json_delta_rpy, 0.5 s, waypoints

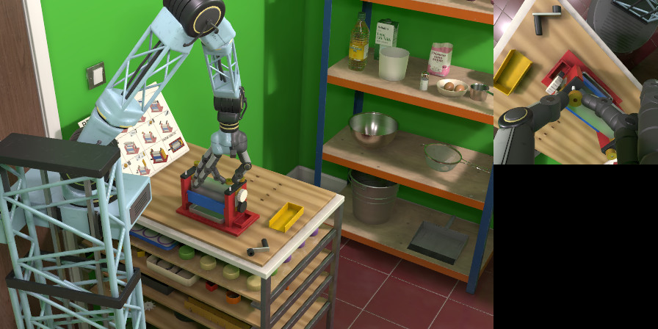R 433 -272 204, -1 2 -100, -37 93 2, 17, tips 0 -22 175, 30 105 172, 0 19 177, -30 99 175. Base. Camera -1330 -820 1347, 83 23 -51, 27 -96 0

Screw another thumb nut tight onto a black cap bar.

{"arm": {"position": {"x": -3.9, "y": -5.2, "z": -1.7}, "rotation": {"roll": -0.1, "pitch": 0.0, "yaw": 3.6}, "grip": 0.02, "thumb": {"thumb_x": 0.0, "thumb_y": 14.3, "thumb_z": -5.6}, "index": {"index_x": 0.0, "index_y": 3.0, "index_z": -2.7}, "middle": {"middle_x": 0.0, "middle_y": -20.1, "middle_z": -8.6}, "ring": {"ring_x": 0.0, "ring_y": -0.4, "ring_z": 0.2}}}
